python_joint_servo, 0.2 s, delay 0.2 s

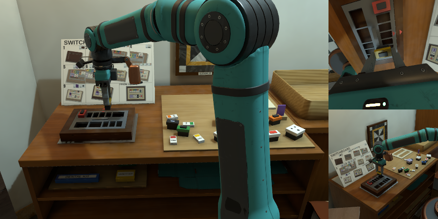R joints -47 6 100 -1 74 127, 506 468 896, 0 -1 -100, 99 17 0, 44. Camera -379 145 1318, 88 11 -46, 12 -99 -1
arm.servo_j([-0.814, 0.099, 1.746, -0.009, 1.296, 2.217])
arm.gripper.move(0.044)

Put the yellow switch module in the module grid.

arm.servo_j([-0.884, 0.208, 1.642, -0.002, 1.285, 2.310])
arm.gripper.move(0.034)
